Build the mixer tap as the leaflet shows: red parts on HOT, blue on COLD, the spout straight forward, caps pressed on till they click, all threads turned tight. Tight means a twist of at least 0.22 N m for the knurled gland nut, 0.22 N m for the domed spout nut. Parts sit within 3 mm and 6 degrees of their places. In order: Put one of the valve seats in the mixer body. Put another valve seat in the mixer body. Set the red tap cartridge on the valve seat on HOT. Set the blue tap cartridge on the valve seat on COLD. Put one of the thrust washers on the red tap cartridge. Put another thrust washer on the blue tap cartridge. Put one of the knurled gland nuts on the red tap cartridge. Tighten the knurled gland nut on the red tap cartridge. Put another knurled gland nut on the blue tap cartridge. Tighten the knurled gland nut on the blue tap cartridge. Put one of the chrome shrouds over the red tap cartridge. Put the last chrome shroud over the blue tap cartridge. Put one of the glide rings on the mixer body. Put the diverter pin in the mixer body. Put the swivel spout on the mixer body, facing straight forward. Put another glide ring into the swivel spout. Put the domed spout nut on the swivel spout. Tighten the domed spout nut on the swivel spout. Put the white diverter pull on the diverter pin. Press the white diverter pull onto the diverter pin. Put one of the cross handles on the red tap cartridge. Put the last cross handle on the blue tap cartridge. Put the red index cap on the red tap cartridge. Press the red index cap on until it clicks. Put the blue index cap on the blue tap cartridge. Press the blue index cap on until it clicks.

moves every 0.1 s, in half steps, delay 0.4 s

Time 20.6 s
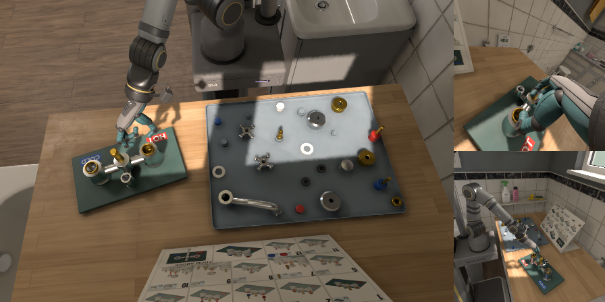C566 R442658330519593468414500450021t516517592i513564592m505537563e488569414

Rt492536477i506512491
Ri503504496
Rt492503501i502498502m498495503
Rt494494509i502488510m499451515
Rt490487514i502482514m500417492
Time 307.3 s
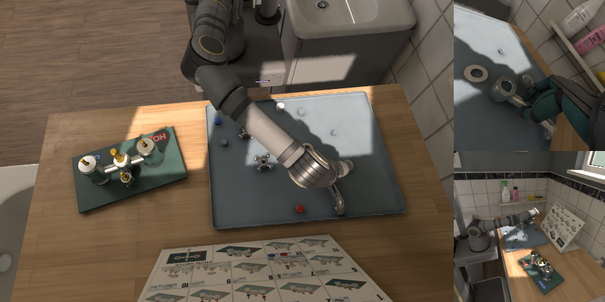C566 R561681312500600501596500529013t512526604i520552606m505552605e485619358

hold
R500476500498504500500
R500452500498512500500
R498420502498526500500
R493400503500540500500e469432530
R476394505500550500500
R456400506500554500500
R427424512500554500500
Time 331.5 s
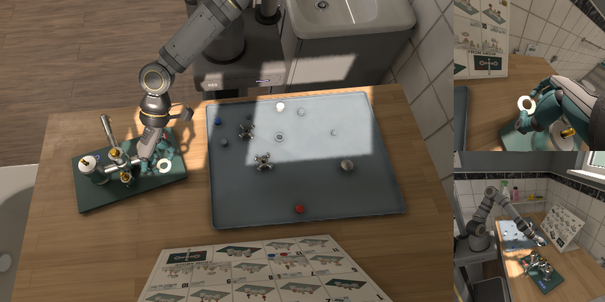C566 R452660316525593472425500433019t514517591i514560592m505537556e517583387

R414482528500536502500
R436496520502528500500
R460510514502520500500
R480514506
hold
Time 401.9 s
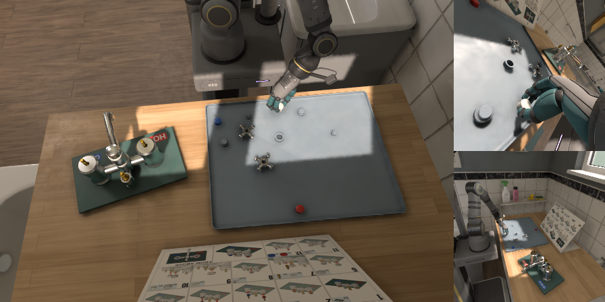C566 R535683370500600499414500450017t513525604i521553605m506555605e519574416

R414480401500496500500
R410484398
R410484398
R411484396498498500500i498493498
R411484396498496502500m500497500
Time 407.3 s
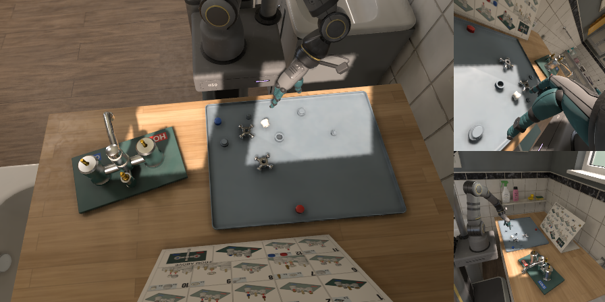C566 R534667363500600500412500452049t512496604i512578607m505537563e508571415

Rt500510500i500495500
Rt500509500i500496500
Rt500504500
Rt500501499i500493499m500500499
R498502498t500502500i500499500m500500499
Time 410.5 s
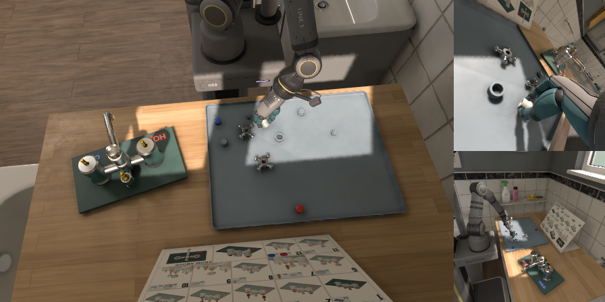C566 R523684356500600500411500455008t513525605i513554606m505537562e518575409

hold
Rm500500497
hold
hold
R498490500m500500498
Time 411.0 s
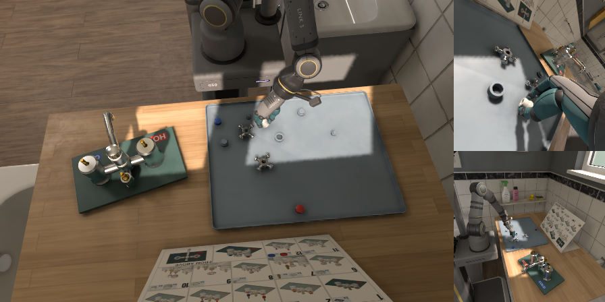C566 R523684356500600500411500455006t513527605i513553605m505537558e518575409

R498478500500498500500
R498464498500490498500
R500456490500482500500m500501498
R507462467500472500500
R515476444500464500500
R519490426500460500500
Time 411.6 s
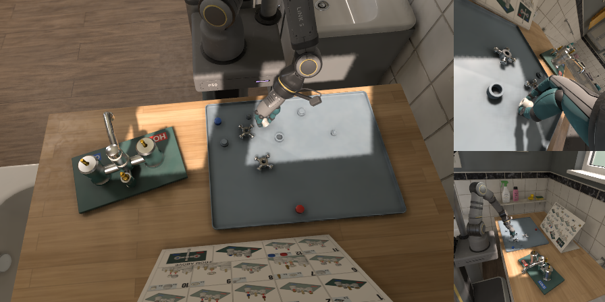C566 R523682356500600500411500454006t513527605i513553605m506537555e515573410

R520498420500458500500t502516494i502484494
R520498419498458500500t502517494i502483494
R520500419498458500500
R520500419498456500500e523514479
R519500418500456498500
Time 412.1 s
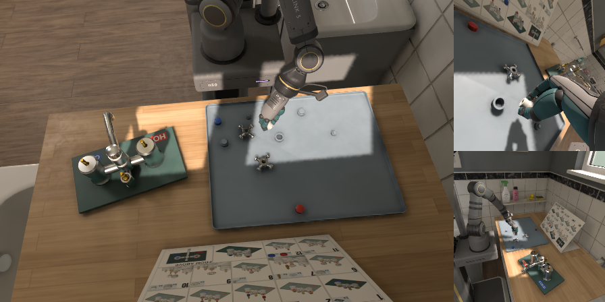C566 R526676346500600501425500434006t513527605i513553605m506538553e513573410

R517498416500456498500
R515500417498458498500
R513512423498460500500
R511524433498462500500
R506534454498468500500
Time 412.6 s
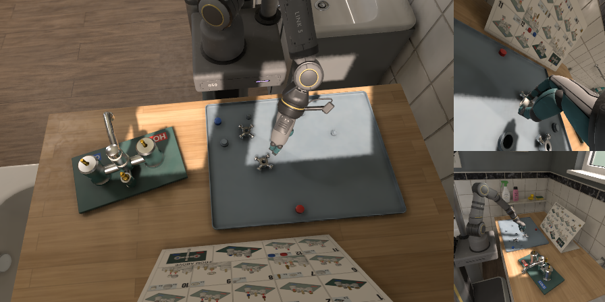C566 R530676329500600501450500413006t513527604i513553605m506538553e517576404

R501534476498478498500
R500524492500488498500
hold
hold
hold
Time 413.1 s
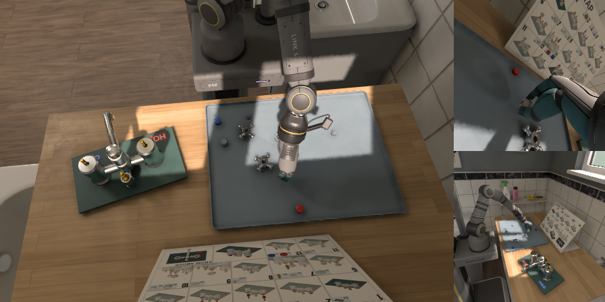C566 R533681314499600500477500403006t513527604i513553605m506538553e520581395

hold
R498502500
R498504500
R498506498
hold
R498504500
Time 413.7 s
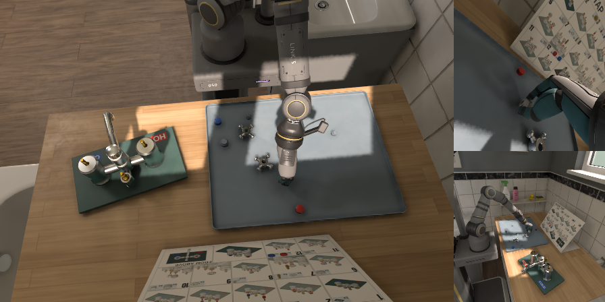C566 R533683314500600500480500402006t513527604i513553605m506538553e521581394

R498504500
R498504500
R500504500
R500504500
R500506500
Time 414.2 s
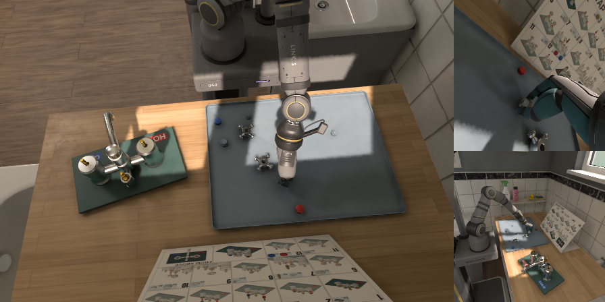C566 R533684313500600500480500402006t513527604i513553605m506538553e521582394

hold
hold
hold
Rt501508498i501491498
Rt500499500i500499500
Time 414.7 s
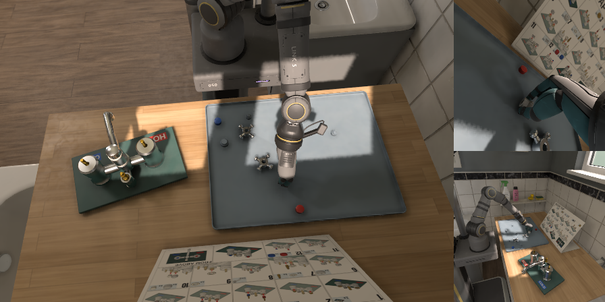C566 R533685313500600500480500402006t513527604i513553605m506538553e523583394

Ri500501500
Rt500499500i500502500
Rt500499500i500503500
Rt500498500i500503500
Rt500493500i500508500m500499503
Rt500492500i500509500
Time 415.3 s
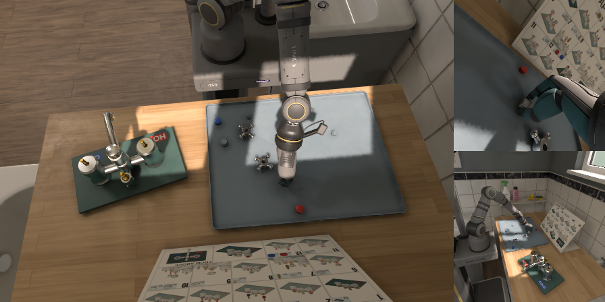C566 R533685314500600500480500402009t513525605i513554606m506538553e523583394

Rt500492500i500508500m500500505
Rt500494499i500506499m500500505
Ri500503500m500500505
Rt500499500i500503500m500499505
R492494500497500485500t500504500i500499500m500500503
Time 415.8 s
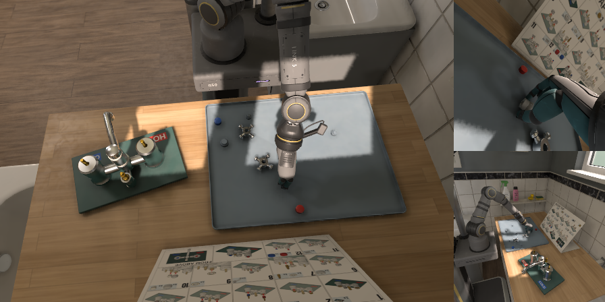C566 R533685314500600500480500402019t513518605i513562605m506537556e523583394

R483488502493500466500t501511499i501492499m500500499
R474482504489500448500t501517497i501485498m500500497
R474478508488500442500t501516496i501485497
R474478508489500440500t499496501i499503501m500500502
R474478506489500440500t500496501i500502501m500500502
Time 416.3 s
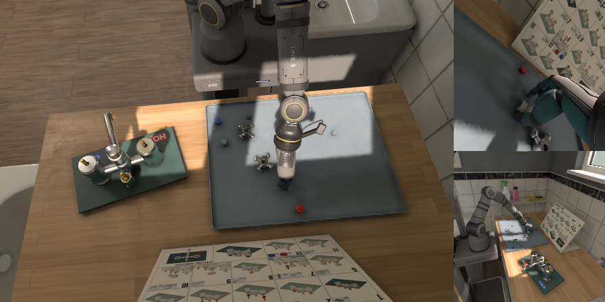C566 R532685314508600498480500402019t513519604i513562605m506537562e522582395

R474478504489500440500i500502501m500500501
R476480505488500442500t500496501i500501501m500500501e479508467
R481484504491500457500i500501500
R489492502495500476500i500501500
hold
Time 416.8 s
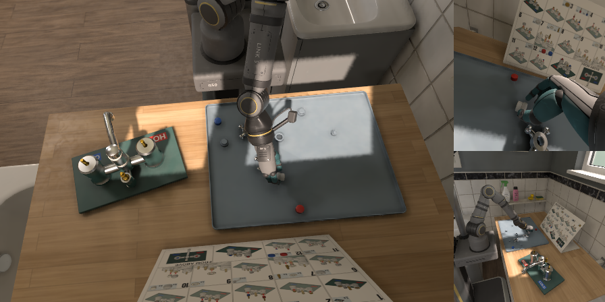C566 R529680315547588491480500402013t513522604i513559605m506536561e519580395

R500500500
hold
hold
hold
hold
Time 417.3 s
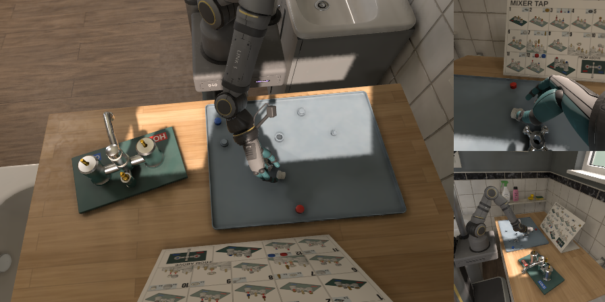C566 R527677315566574486480500402017t512519605i513560605m506536562e516581390

R500500500
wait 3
R504512501500498500500
R510522502500494500500
R512530501500492500500
R510528502500492500500
R506518501
R504508501
hold
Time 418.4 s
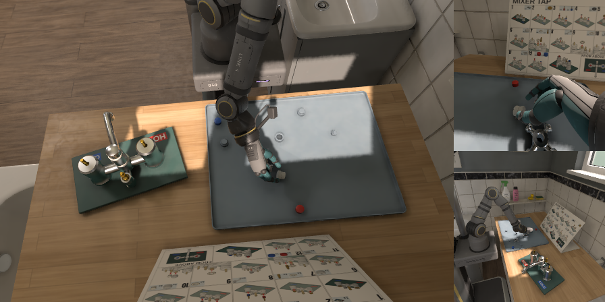C566 R528680316566574488483500401017t512519605i513560605m506536562e517583388

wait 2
R500502498
R502504498
R505508497
R507508497
R504508499
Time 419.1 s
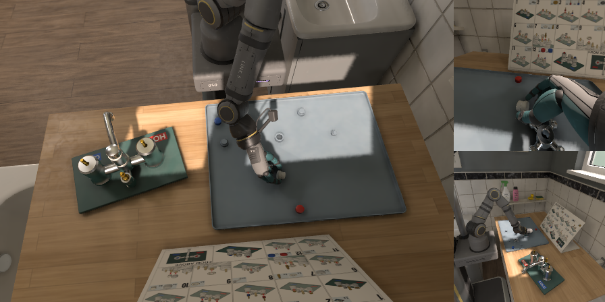C566 R529683316567574490485500401017t512519605i513560605m506536562e519585386

hold
hold
hold
Rt501506500i500495500
hold
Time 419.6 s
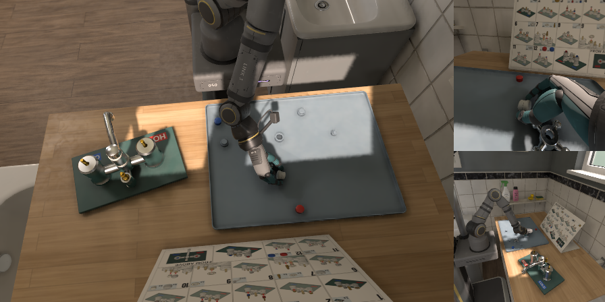C566 R530685316567574490485500401017t512519605i513560605m506536562e520587385

Rt500506500i500494500
Rt500505500i500494500
Rt499505500i500494500
Rt500503499i500496499
Rt501509497i502491497m500500498
Rt502515494i503485494m500500497
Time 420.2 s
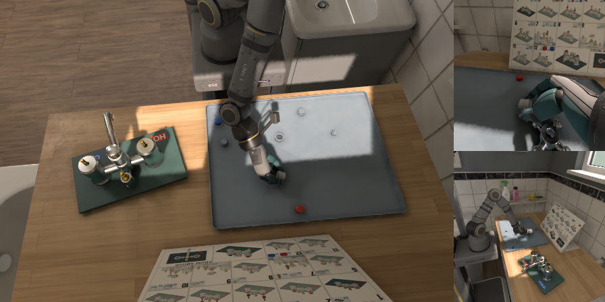C566 R530685316567574490485500401009t513524605i513555606m506536562e520587385

Rt502517494i503484494
Rt502517494i502484494m500500497
Rm500500497
hold
Rm500500497
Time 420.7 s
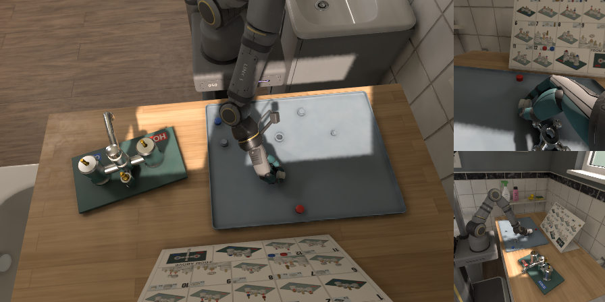C566 R530685316567574490485500401006t513526604i514553605m506537560e520587385

hold
R500496498
R500492498m500500498
R500486498502500509500
R502484500503500523500
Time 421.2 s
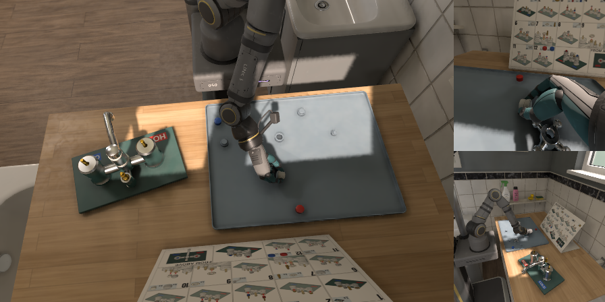C566 R530685316567574490485500401006t513526604i513552605m506537556e520587385

R504482501506500536500m500501499e502472546
R504484499506500544500
R505486497506500546500
R507488497506500546500
R506490499508500547500
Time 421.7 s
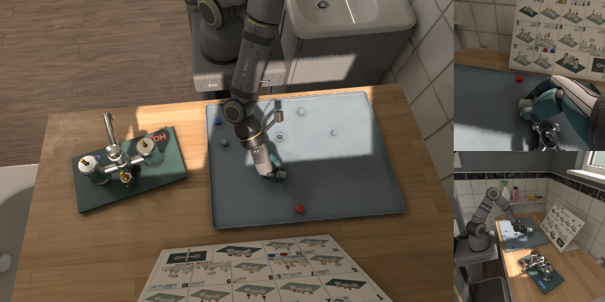C566 R531682316558581491485500401006t513526604i513552605m506537554e519583390

R506490499508500547500
R505492497506500546500
R505492497506500546500
R507494497506500546500
R506496499506500546500
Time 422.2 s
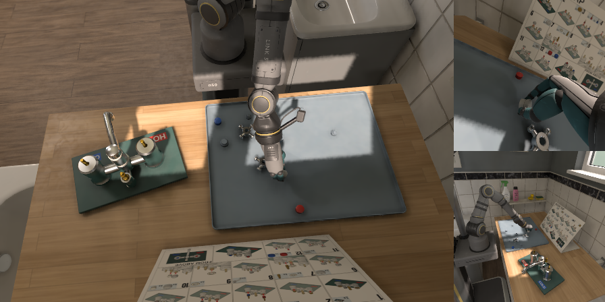C566 R531681316525597497485501401006t513526604i513552605m506538553e518579397

R506498499506500546500
R506500499508500547500
R506500499508500547500
R506502499508500547500
R507502497506500546500
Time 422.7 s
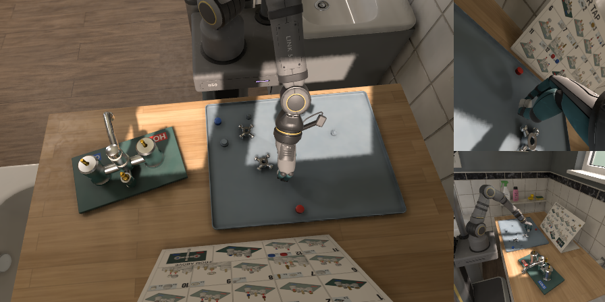C566 R532680316490599501485500401006t513526604i513552605m506538553e517579395

R506502499506500546500
R504504499506500546500
R504504499506500544500
R502508498506500536500
R502514498503500521500
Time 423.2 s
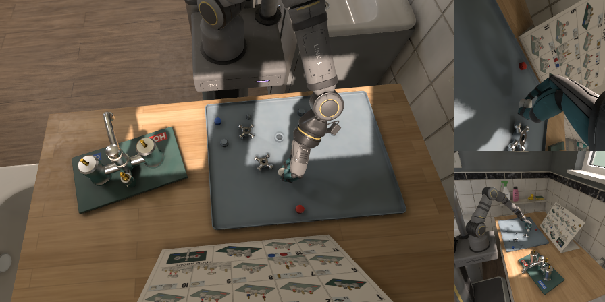C566 R532680316455589507485500401006t513526604i513552605m506538553e526586391

R498520500
R498518500
R498512500
R498506500
hold
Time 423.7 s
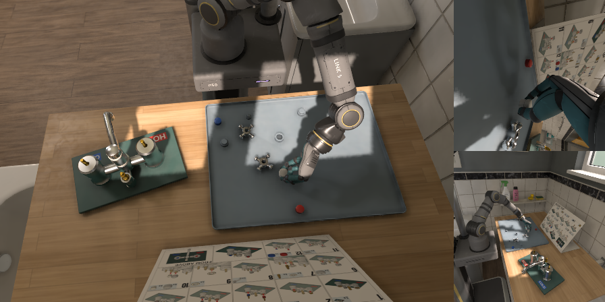C566 R533681315436576510485500401006t513526604i513552605m506538553e532593389

hold
hold
hold
hold
hold
R498498500
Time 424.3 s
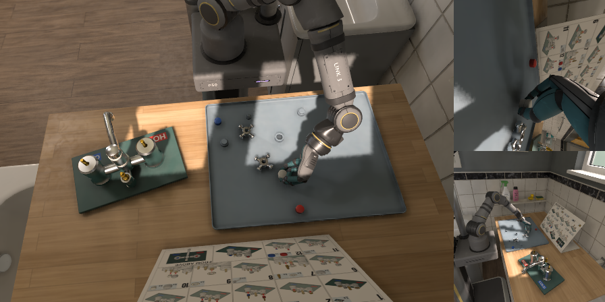C566 R532683316436576510485500401006t513526604i513552605m506538553e533595388

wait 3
R498500500
R496504499
R496506499
hold
R498504500
hold
R498504500
R498504500
R498504500
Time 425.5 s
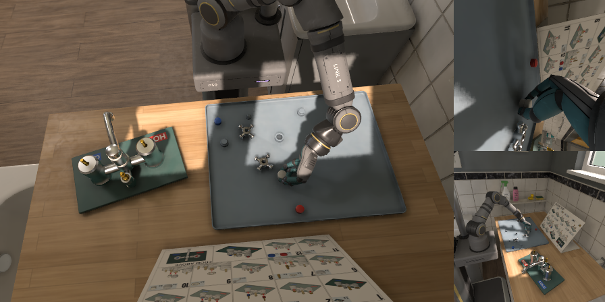C566 R532685316436576510485500401006t513526604i513552605m506538553e533595388

R498504500
R498504500
R498506500
R498500500
hold
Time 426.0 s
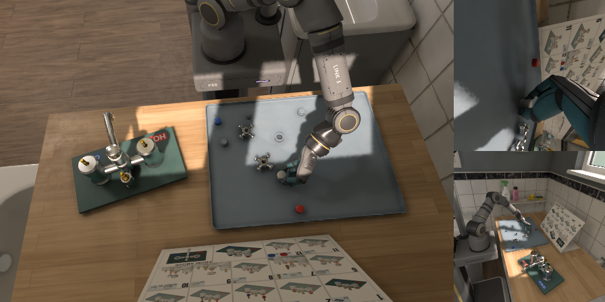C566 R532685316435576510485500401006t513526604i513552605m506538553e534596387

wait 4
Rt501511497i501489497
Rt500503499i500497499
Rt500499500i500501500
Rt500499500i500501500
Rt500498500i500502500
Rt500498500i500502500
Rt500494500i500506500m500500502
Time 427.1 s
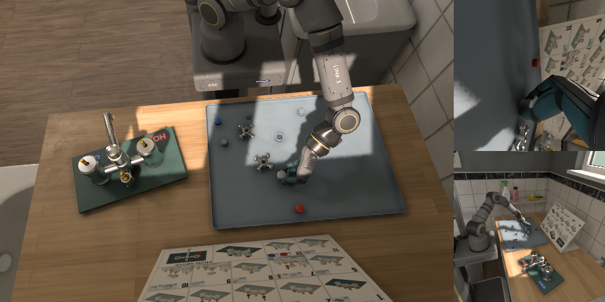C566 R532686316436576510485500401008t513526604i513554605m506538553e534596387

Rt500493500i500506500m500500505
Rt500495500i500506500
R498498500i500504500m499500505
R498490500m499499504
R498482500i500501500m500499504
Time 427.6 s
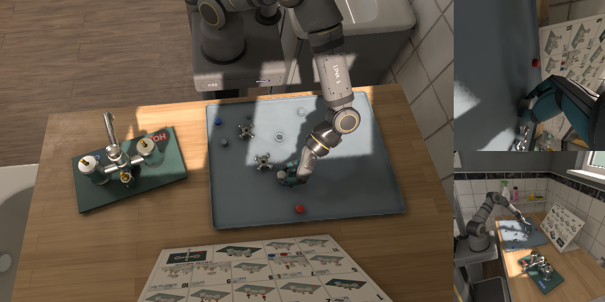C566 R532686316436576510485500401014t512521604i513558605m506538554e534596387

R498478500i500498500m500500502
R498480500t500501500m500500502
R498486500m500500501
hold
hold
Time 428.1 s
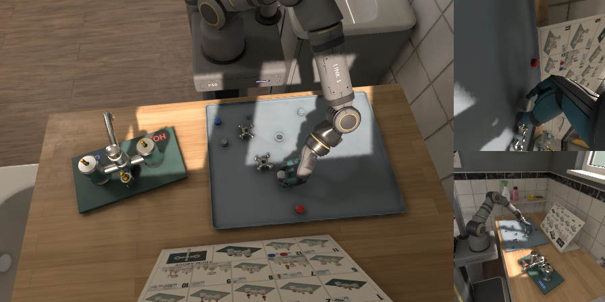C566 R532684316436576510485500401020t512518604i513563605m505536561e533594388

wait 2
Rt500497501i500504501m500500504
Rt500488501i501513501m499502517
Rt500478500i503519500m498520535
Rt501475499i505522499m499544538
Rt501481498i505515499m501550525
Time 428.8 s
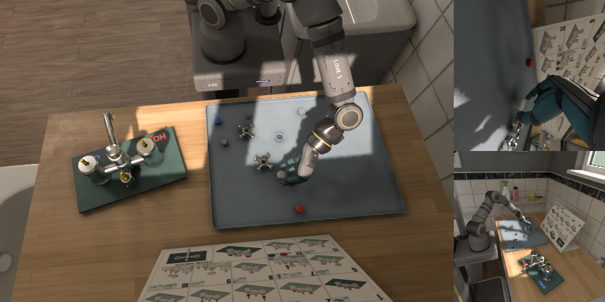C566 R532682316436576510485500401018t512518604i513561605m505536562e532593389

Ri505509498m502533508
Rm502517500
hold
hold
Ri500504499
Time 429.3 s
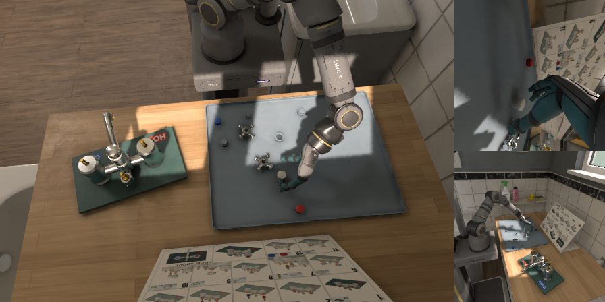C566 R532682316436576510485500401080t513491604i518587605m504580606e532593388

R498498500498500498500t500507501i500499500m500498500
R496494501496502481500t500513501i500493500m500492500
R491488502494504462500t500515501i500490500m500489500
R489484502491504449500t499512500i500492499m500489500
R487484501490504444500t499512500i500492499m500489500
R489484502490504442500t500513500i500490500m500488500
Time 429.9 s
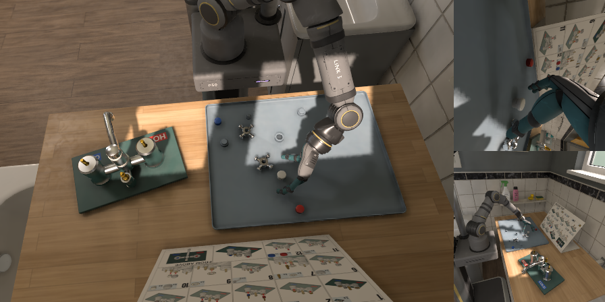C566 R532682316436576510485500401081t513493604i520585606m506588606e532592389

R487484503490504442500t500508500i500488500m500488500
R487484503490504442500t500505500i500490500m500489500
R487488503492504447500t500503500i500495500m500494500
R493492503494502462500t500500499i500499500m500499500
R496496501t501506499i500497499m500497499
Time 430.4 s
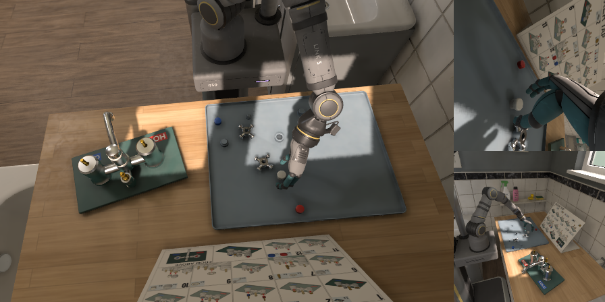C566 R531679316471596505482499402044t513513605i520569606m506570606e520581394

Rt500499500i500499500m500499500
Rt500506500i500496500m500496499
Rt500499500i500501500m499500500
R498502500t500499500
R501510496m500501500
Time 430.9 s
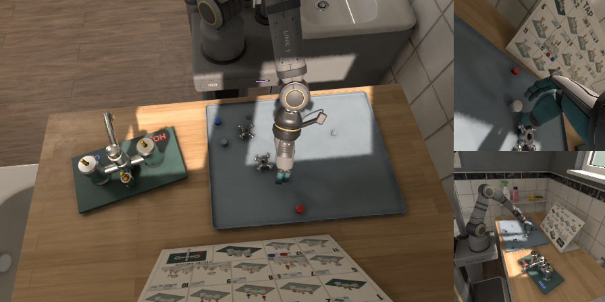C566 R531677316500600500480500402031t513518604i520561605m506562605e514577397

R504522493
R502530492
R501532496
R498522498
hold
hold
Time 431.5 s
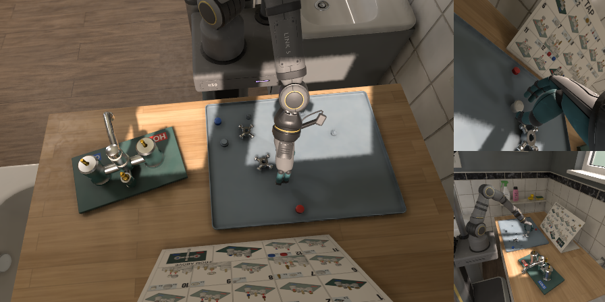C566 R531680316500600500480500402031t513517604i520561605m505561605e517579395

Rt500502500i500498500m500498500
Rt500505500i500496500m500496500
Rm500496500
Rt500504500i500496500m500496500
Rt500503500i500496500m500496500
Rt500503500i500496500m500496500
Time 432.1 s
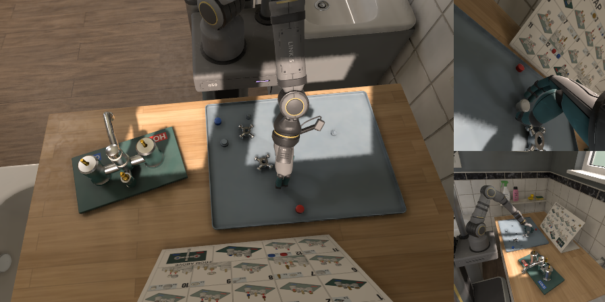C566 R531683315500600500480500402031t513518604i520561605m506561605e519580394

Rt500501500i500496500m500495500
Rt500502500i500499500m500499500
Rt500509498i500497499m500497499
Rt501515495i499495498m500495497
Rt501516495i499494498m499494497
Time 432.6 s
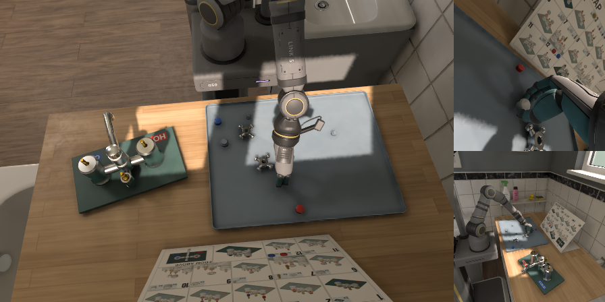C566 R531683315500600500480500402020t513522604i520555605m506554605e519580394

Rt502516495i499492498m499492497
hold
hold
R494480501
R484462500500502500500
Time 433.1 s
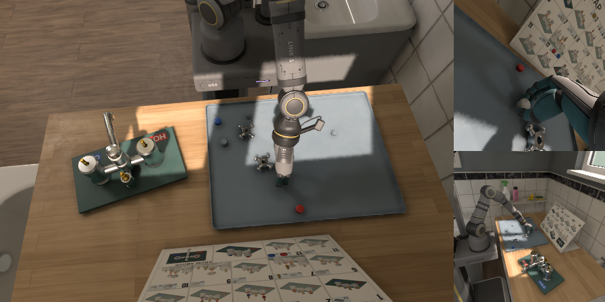C566 R531683315500600500480500402017t513525604i520555605m505554605e519580395

R453452498500504500500
R421454496500508500500
R394462497500510500500
R380468495500510500500
R374474496502510500500
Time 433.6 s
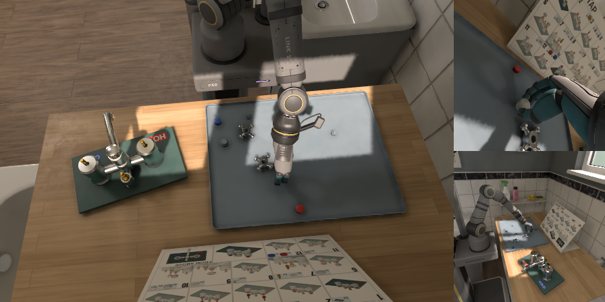C566 R528678315500600500479500402017t513525604i520554605m505553605e514578396

R372474496502512500500
R372474496500512500500
R372474496500512500500
R374474494500510500500
R374474494500510500500
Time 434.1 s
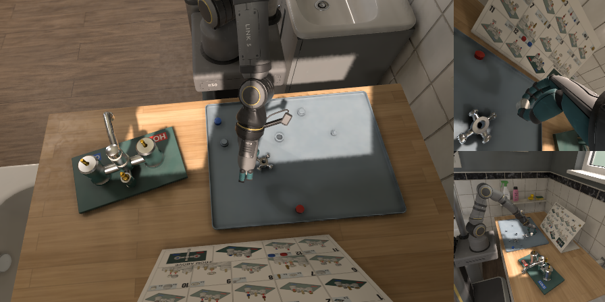C566 R503671315500600500471500404017t513525604i520554605m505553605e502573400

R374474494500510502500
R372472496500512502500
R372474496500512502500
R372474496500512500500
R372474496500510500500
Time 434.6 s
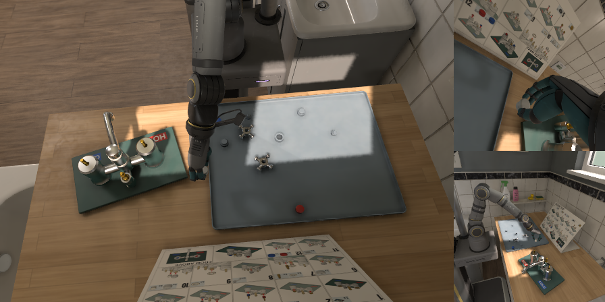C566 R474665314500600500463500407017t513525604i520554605m505553605e492572401

R372474496500510500500
R378474495500510502500
R390480496500510502500
R418496498
R447510498500504500500
